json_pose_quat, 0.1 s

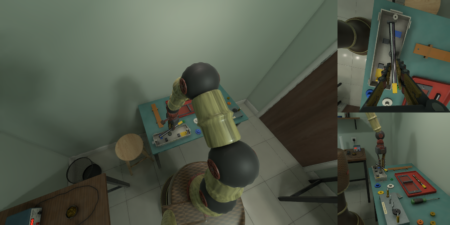R 494 87 841, 0 -1 -100, 88 48 0, 15. Base. Camera 48 182 1745, 55 -8 -83, -15 -99 0
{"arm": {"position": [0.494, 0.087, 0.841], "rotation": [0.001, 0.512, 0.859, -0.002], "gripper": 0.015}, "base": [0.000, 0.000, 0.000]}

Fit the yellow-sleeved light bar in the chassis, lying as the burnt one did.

{"arm": {"position": [0.452, 0.081, 0.828], "rotation": [-0.002, 0.612, 0.791, -0.004], "gripper": 0.011}}
